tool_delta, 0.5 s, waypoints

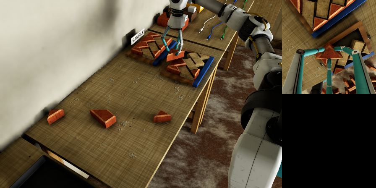R 176 664 1047, 0 100 0, 100 0 -7, 41, tips 0 -24 200, 23 14 201, -25 16 201. Base. Camera 774, 0 69 73, 100 0 0

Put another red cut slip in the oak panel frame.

R604576504499501520485t500518495i483488495m517487495 B500500500
